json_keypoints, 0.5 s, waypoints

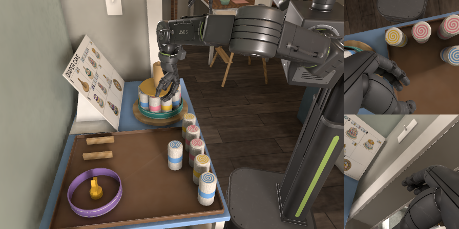R 476 -251 1174, 26 0 -97, 97 0 26, 81, tips 13 -10 103, 18 89 104, 3 89 105, -11 90 102, -24 88 86. L 522 278 1021, 42 56 -71, 42 57 70, 22, tips 12 -22 104, 20 -56 105, 5 -57 105, -9 -34 55, -18 -32 50. Base. Camera 331 942 1447, 19 -79 -59, -97 -23 0
{"right": {"points": [445.8, -250.9, 1290.3, 427.9, -250.6, 1161.4, 525.1, -250.8, 1187.1], "thumb": [12.6, -10.3, 103.3], "index": [17.7, 89.0, 104.3], "middle": [3.3, 89.5, 105.3], "ring": [-10.5, 89.9, 102.2], "little": [-23.7, 87.8, 85.8]}, "left": {"points": [471.8, 210.9, 1107.1, 530.7, 290.5, 1036.1, 512.8, 266.3, 1006.6], "thumb": [12.2, -21.7, 104.1], "index": [20.1, -56.1, 105.1], "middle": [5.0, -56.7, 105.0], "ring": [-8.5, -33.5, 55.3], "little": [-18.0, -32.5, 49.6]}, "base": [0.0, 0.0, 0.000]}

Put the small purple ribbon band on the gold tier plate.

{"right": {"points": [445.8, -250.5, 1290.6, 427.8, -250.2, 1161.7, 525.1, -250.4, 1187.4]}, "left": {"points": [548.1, 300.1, 1109.2, 539.8, 377.8, 1015.7, 543.7, 341.5, 994.7], "thumb": [12.2, -21.5, 104.1], "middle": [5.8, -56.5, 105.0], "ring": [-8.6, -33.7, 54.8], "little": [-17.8, -32.5, 49.6]}, "base": [-0.1, 0.1, 0.000]}
